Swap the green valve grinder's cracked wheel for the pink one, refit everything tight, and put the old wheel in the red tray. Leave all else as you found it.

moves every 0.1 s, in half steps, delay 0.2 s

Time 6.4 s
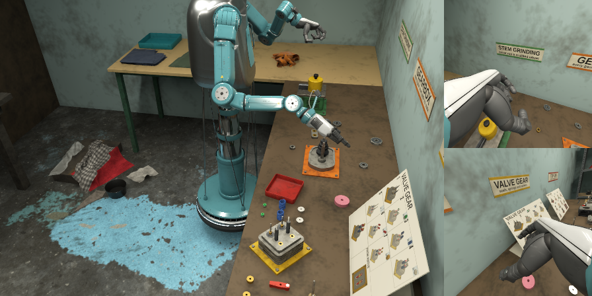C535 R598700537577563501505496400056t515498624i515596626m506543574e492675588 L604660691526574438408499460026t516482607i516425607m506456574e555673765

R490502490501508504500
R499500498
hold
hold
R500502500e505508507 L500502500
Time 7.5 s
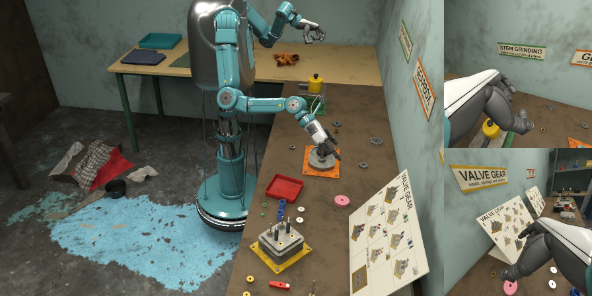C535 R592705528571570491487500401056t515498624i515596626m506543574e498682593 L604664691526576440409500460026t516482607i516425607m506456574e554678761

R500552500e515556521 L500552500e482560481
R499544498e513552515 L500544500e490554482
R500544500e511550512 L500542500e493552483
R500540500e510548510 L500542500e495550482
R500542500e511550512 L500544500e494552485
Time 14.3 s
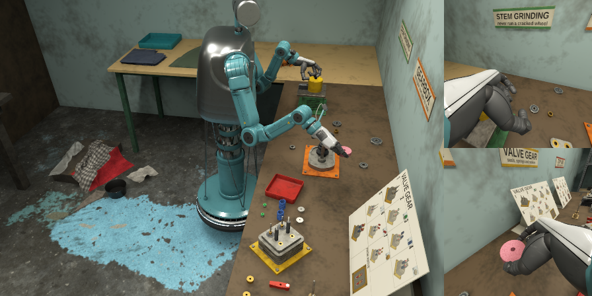C535 R608725557571570508512500401034t515513624i516579625m506544563e521737608 L604710691527576440409500460026t516482607i516425607m506456574e541736738

R519492608500486500500t502519498m500501499e503510537
R518492607500486500500e496504515
R517492605500486500500e498502508
R515492599501486502500e501500502
R515494592501488502500e506498498
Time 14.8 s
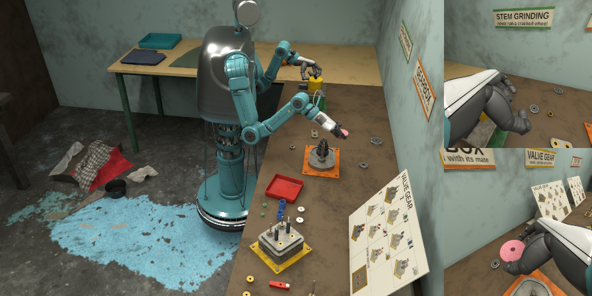C535 R613723586569571517525500403034t515512624i516578625m506545562e522739617 L604710692527575440409500460026t516482607i516425607m506456574e541736738

R513494579500488500500e511498505
R511496565500490500500e513502515
R509494552502492499500t503520497i501481497e511500509
R506496537e508498497
Re504498495
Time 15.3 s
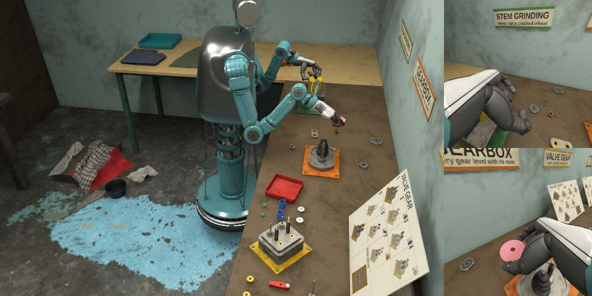C535 R616721608566571524534500406034t516512625i516578625m506545562e524739619 L604711691527576440409500460026t516482607i516425607m506456574e541736738

R501500502501498502500
hold
R500500500
Rt500519497
Le511498516
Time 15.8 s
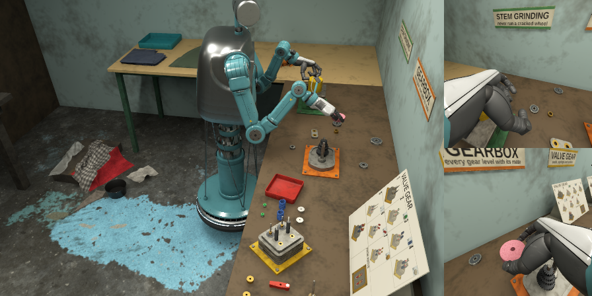C535 R617721613565571526537501407034t517513625i514579625m506545562e525739618 L604710691527575440409500460026t516482607i516425607m506456574e541736738

Le527496532
Le529494536
hold
hold
hold
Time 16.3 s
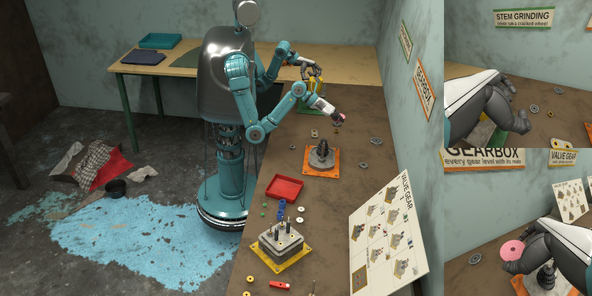C535 R617721613565571526537501407034t517513624i514579625m506545562e525739618 L604711692527576440409500459026t516482607i516425607m506456574e545736743

hold
B500501500
B500507497
B501519491
B503533485
B505545481
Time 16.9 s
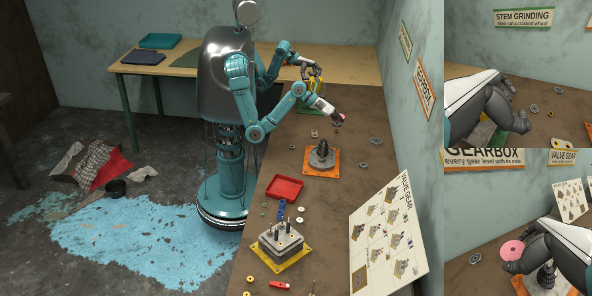C535 R616721615566571526536501407034t517513624i514579625m506545562e524739621 L605710693526576440408500461026t516482607i516425607m506456574e547735747

B505553477
B506558474
B506561473
Rt499519497 B506560473
B506556475
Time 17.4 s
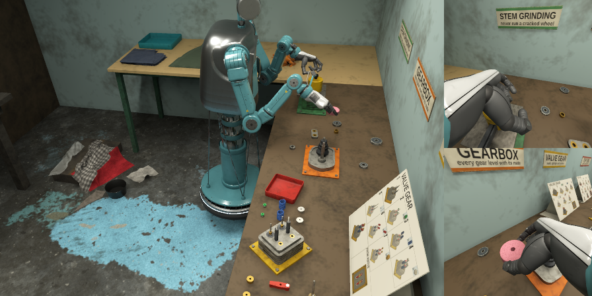C535 R614721633568571520527501404034t517513624i514579625m506545562e523739647 L609710712520576438405500469026t516482607i516425607m506456574e557735770

B505549478
B504539482
B503527488
B501513494
hold
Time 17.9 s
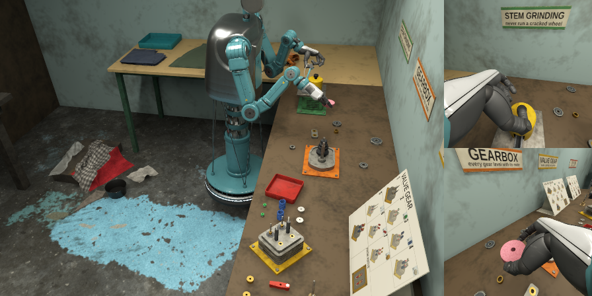C535 R613721648569571514520501402034t515513624i514579625m506545562e523739667 L615710727516575436403500476026t516482607i516425607m506456574e565735787

hold
hold
hold
hold
hold
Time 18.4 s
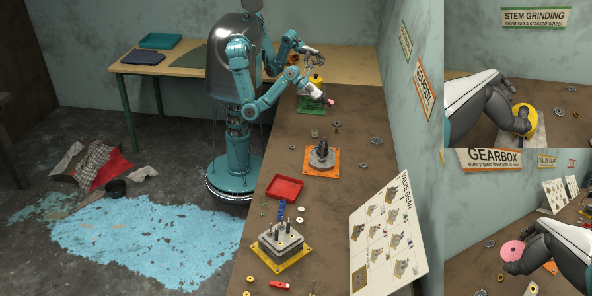C535 R613721649569571514519501402034t515513624i514579625m506545562e523739670 L615710728515576436403500477026t516482607i516425607m506456574e567735790

L501502497
Rt502519497 L502518492t500498500i500502500e504502517
L503536483t501493498i501507498m500500498e504506531
L504548481t500497499i500503499m500500499e498508533
L505550482t501493498i501506498m500500497e497508531
L504540488t500503501i500497502m500500501e502504530
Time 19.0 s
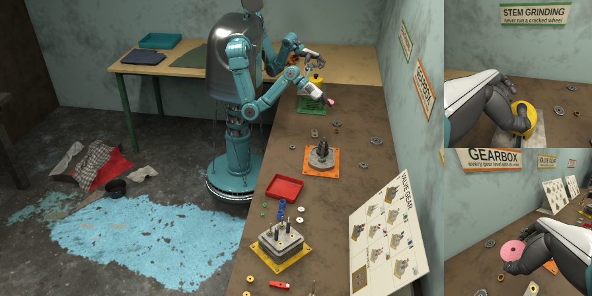C535 R613721649569571514519501402034t515513624i514579625m506545562e523739670 L616715726515576436403500476020t517478606i517429606m506456573e567736793

L501530494t500503501e504502527
L500516500i499496501
hold
L500502500
hold
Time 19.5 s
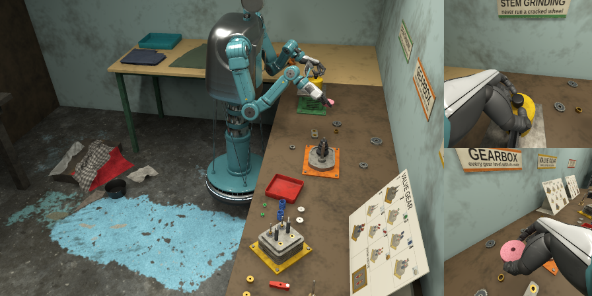C535 R613721649569571514519501402034t515513624i514579625m506545562e523739670 L616723724515575436403500477023t517479606i517427608m506456574e567737800

L500500500
Lt501495500i501505500
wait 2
Lt500498500i500504500
Li500504500
Lt500498500i500504500
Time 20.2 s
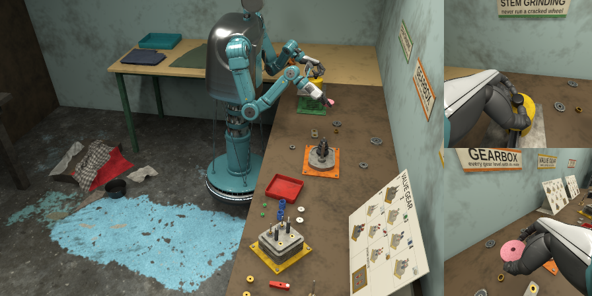C535 R613721649569571514519501402034t515513624i514579625m506545562e523739670 L616723724515576436403500477016t517475606i517431607m506456574e567737800

Lt500497500i500505500
Lt500496500i500499500
Lt500500499i500501499
Lt500496498i501505498m500500498
Lt501493497i502509496m500500497
Lt501492497i502509496m500500497
L500490500t501490497i502510496m500500497
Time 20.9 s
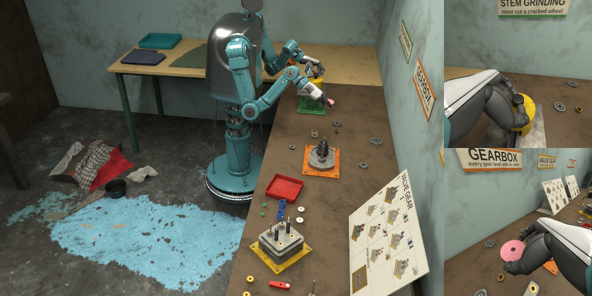C535 R613721649569571514519501402034t515513624i514579625m506545562e523739670 L616723724515576436403500477011t517472606i518435607m506456574e567737800

L500474500m500500497
L500454500t501490496m500500497
L500438500i501510495m500500497
L506430508e541470467
L518430522m500500497e561462490
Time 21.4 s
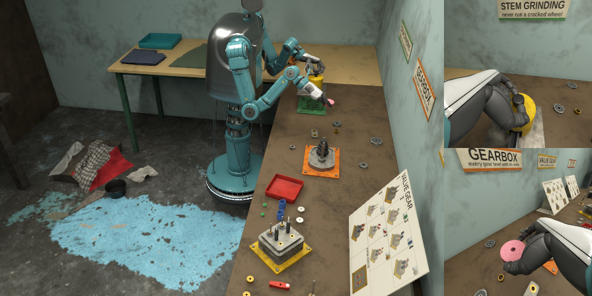C535 R613721649569571514519501402034t515513624i514579625m506545562e523739670 L616719724515576436403500476011t518472607i519436608m506456569e569736797

L535446544e574460529
L553470566m500500497e572462577
L563486578e553470597
L564490582e527480588
L564498582m500499499
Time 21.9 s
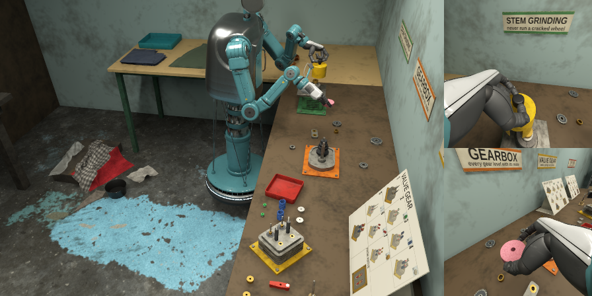C535 R613721649569571514519501402034t515513624i514579625m506545562e523739670 L623704732515576436403500477011t518472607i518436608m506456565e584727800

L564508579
L560526573
L549546564
L537558550
L527558535
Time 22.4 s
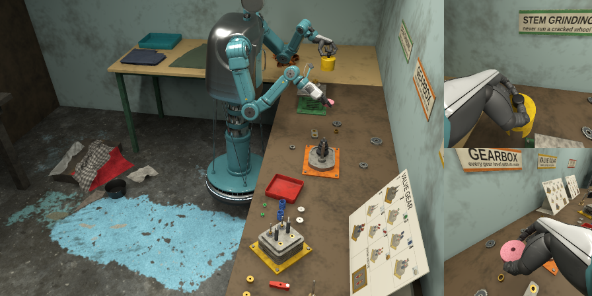C535 R613721649569571514520501402034t515513624i514579625m506545562e523739670 L640706752515575436403500477011t518472607i518436608m506455563e586725820

Rt503519497 L516544520
hold
L501504502
hold
hold
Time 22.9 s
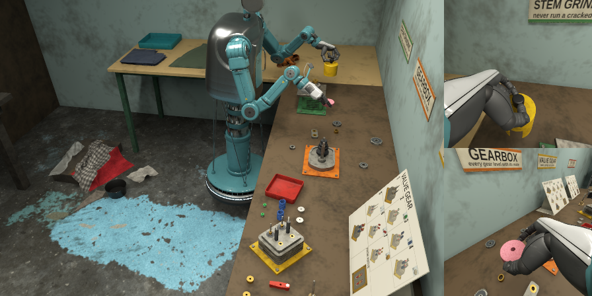C535 R613721649569571514519501402034t516513624i514579625m506545562e523739670 L646718761515575436403500477011t518472607i518436608m506455563e578729829

hold
hold
L499498498
Rt500519497
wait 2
L502524503
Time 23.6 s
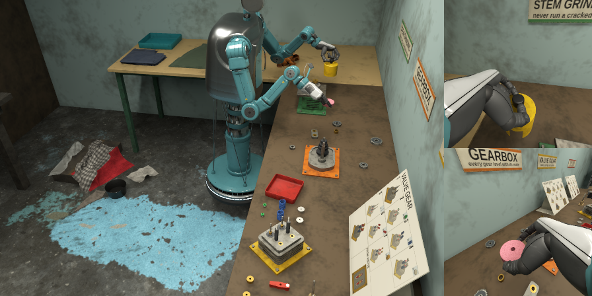C535 R613721649569571514519501402034t516513624i514579625m506545562e523739670 L646718760515575436403500477011t518472607i518436608m506455563e578729829

L503552505
L505574507
L505582507e456518521
L502586506
L501584504
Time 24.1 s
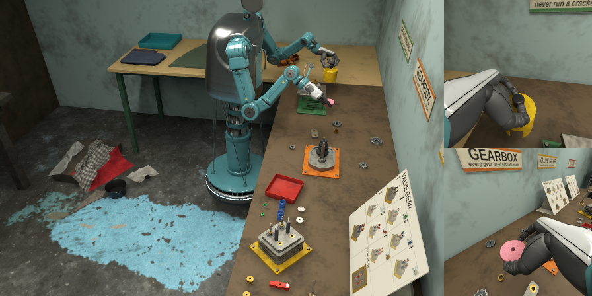C535 R613721649569571514519501402034t516513624i514579625m506545562e523739670 L647729761515576436403500477011t518472607i518436608m506455563e572731830

L499574503
L500560500
L500544500
L500530500
L498516501
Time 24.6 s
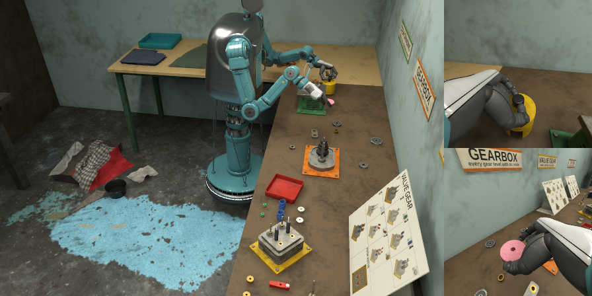C535 R613721649569571514519501402034t516513624i514579625m506545562e523739670 L647748762515575436403500477011t518472607i518436608m506455563e563735833

hold
hold
hold
L500504500501498502500t499492497i501508497
L500502500500496500500t500497499i501503499
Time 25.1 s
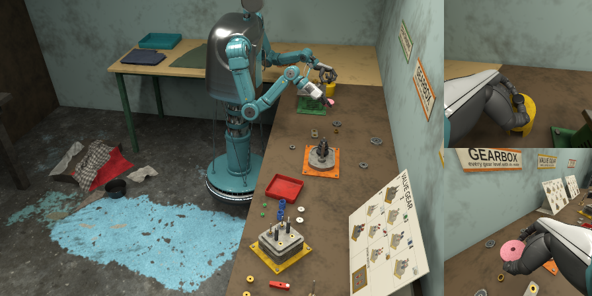C535 R613721649569571514519501402034t516513624i514579625m506545562e523739670 L647751762516575436403500477011t518472607i518436608m506455563e561736832

L502502499500500500500t500501500i500499500
L502500499t500502500
L501486502t500503500i500498500
L500468500500502500500t499503500i499497500
L498448497498506501500t499505500i499494500m500500502
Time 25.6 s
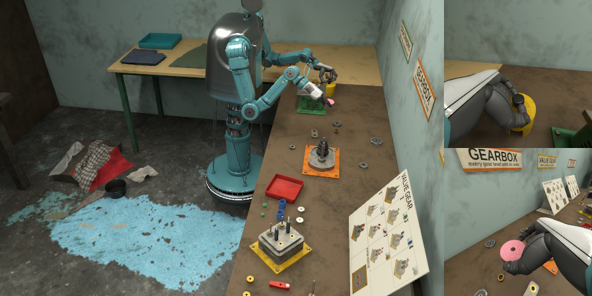C535 R613721649569571514519501402034t516513624i514579625m506545562e523739670 L647751762516576436403500476013t518473607i518435608m506455563e561736832

Rt500519497 L494438492498514501500t499507500i499491500m500501506
L489432484497532502500t499506500
L483432475497550502500m500500506
L480432470495560503500m500500506
L477434467493562505500
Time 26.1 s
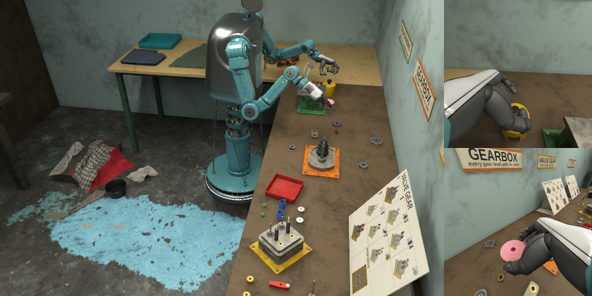C535 R613721649569571514519501402034t515513624i514579625m506545562e523739670 L645736759504575434400499492026t517482607i517425608m506456568e568732835

L474442462493562505500
L468454457493562505500m500500501
L465468453493562505500m500500501
L463478450493562505500
L461490447495562503500
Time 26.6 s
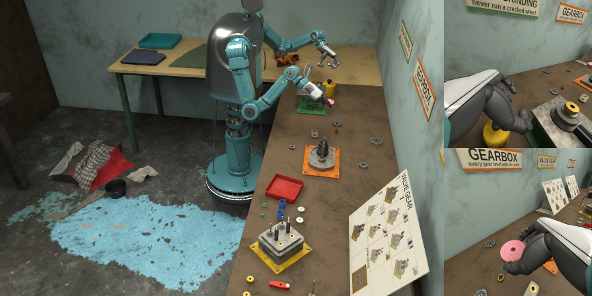C535 R613721649569571514519501402034t515513624i514579625m506545562e523739670 L636722750466571439411497546027t517482607i517425608m506456574e583721837

L459498444495560503500
L455506439495560503500
L451512436493560505500
L450514435495562503500
L452516438495558503500
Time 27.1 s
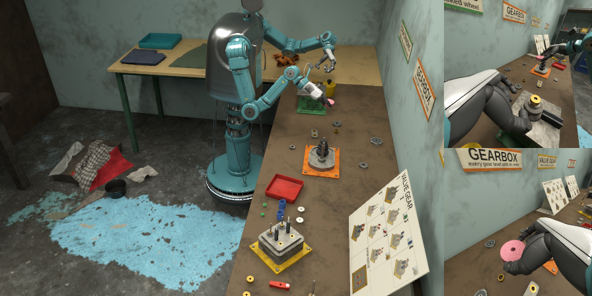C535 R613721649569571514519501402034t515513624i514579625m506545562e523739670 L624721736435567463449497586027t517482607i517425608m506456574e594716822

L462528451497546502500
L473540468498530501500
L487542485498514501500
L497534495
L500520500
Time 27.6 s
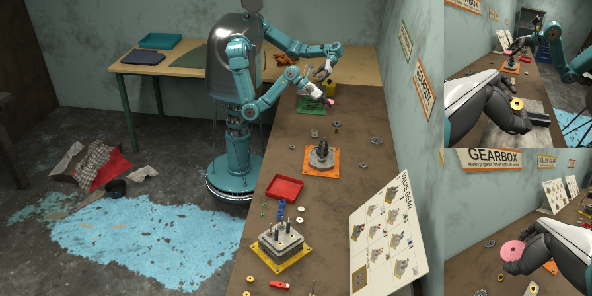C535 R613721649569571514519501402034t515513624i514579625m506545562e523739670 L614728724424564490487500599027t517482607i517425608m506456574e599712802

hold
Lm500500502
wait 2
L497504502502500499500t500495500i500505500
L495506503m500500501
L495506503502498499500i500505500
Li501505500
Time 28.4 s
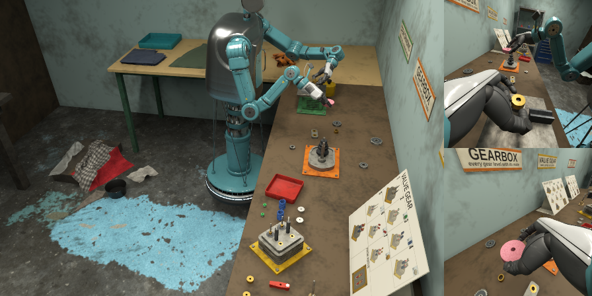C535 R613721649569571514519501402034t515513624i514579625m506545562e523739670 L614731724424564490488500599025t517481607i517426608m506456573e598713801

Li501505500
L496502501t500498500i500505500
Lt500496500i500505500
Lt501496500i500500499
Lt501496498i501505498
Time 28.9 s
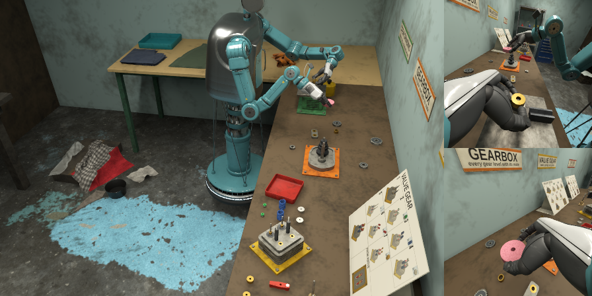C535 R613721649569571514519501402034t515513624i514579625m506545562e523739670 L614731725424564490487500599017t517477607i517434608m506456573e598713801

Lt501486494i503515492m500500499
Lt502476488i505523486m500500497
L497502502500498500500t503473486i505525483m500500497
L497502502500484500500t504472485i506526483m500500497
L497502502502470499500m500500497
L497500502502462499500m500500497
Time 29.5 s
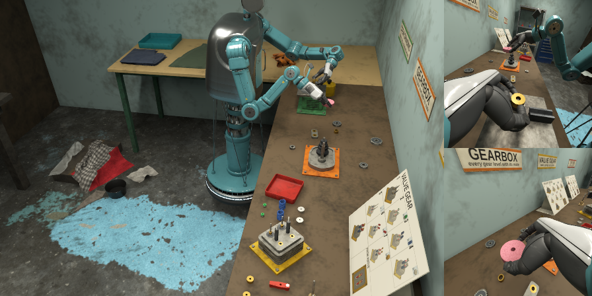C535 R613721649569571514519501402034t515513624i514579625m506545562e523739670 L614731724424564489486500599013t517474606i518435607m506456570e598713801

L498502501500460500500t505474486i506527482m500500497
L498502501500458500500
L498502501500458500500t505474487m500500497
L498502501500458500500
L498502501498458501500
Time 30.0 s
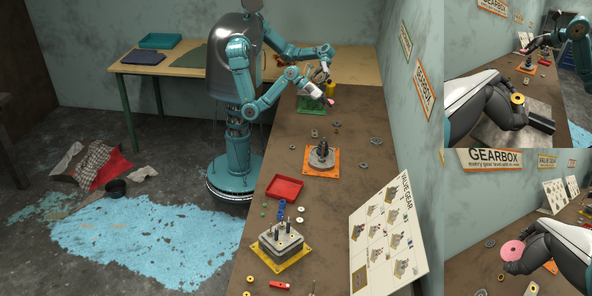C535 R613721649569571514520501402034t515513624i514579625m506545562e523739670 L614731724432565466455499589012t515472606i518434608m506456566e591721812

L498502501498458501500t505474486m500499498
L498502501500462500500
L498502501500476500500
hold
hold
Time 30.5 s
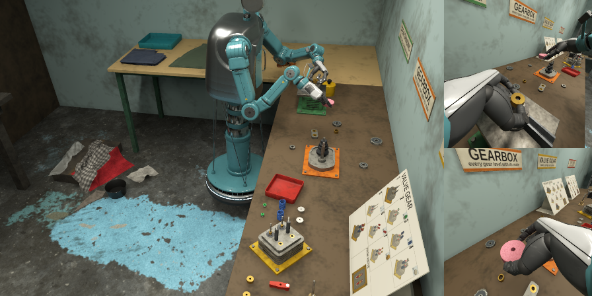C535 R613721649569571514520501402034t515513624i514579625m506545562e523739670 L614731724448565445427500569012t516472606i517435608m506455562e582728821

L496502501518468490500t504475487i506526483
L494502502534438482500t504479490i505523486e506490520
L493502500543420478500t503483492i504519489e520486491
L494502499551410482500t502487495i503516492e529490426
L494498499547414487500t501490496i502513494e526492393
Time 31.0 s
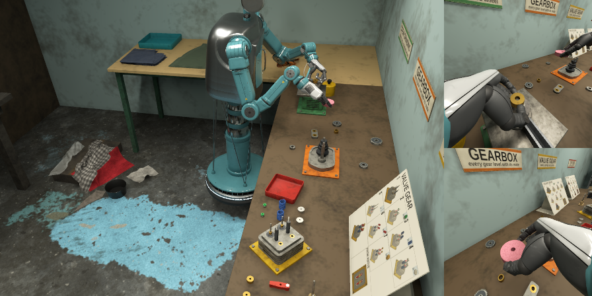C535 R613721649569571514519501402034t515513624i514579625m506545562e523739670 L615732724470577444411499546012t517472606i518435608m506455562e582728823

L494498499532440493500t500491497i502512496
L496498501518466498500
L497500499513478501500t501492497i502512496
L497500499512480504500i502511495
L497500499511478502500t501493497
